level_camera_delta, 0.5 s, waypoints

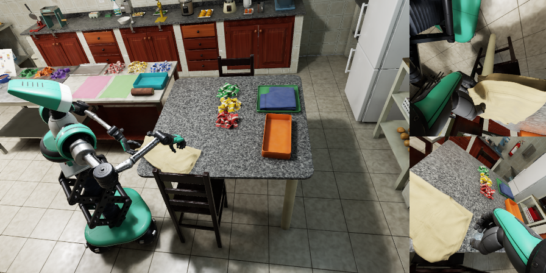R -314 1110 1116, -1 100 0, 47 1 88, 22, tips 15 29 125, 21 66 125, 4 65 125, -13 66 122, -28 68 109. L -645 1299 1348, 97 20 -14, 24 -87 44, 26, tips 15 -26 124, 22 -67 125, 4 -68 125, -13 -68 122, -28 -70 110. Base. Camera 2109, -9 68 73, 99 13 0

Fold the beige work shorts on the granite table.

R498499500500500500499t500500500i500500500m500500500r500500500l500500500 L498499500500500500500t500500500i499500500m500500500r500500500l500500500 B441549501
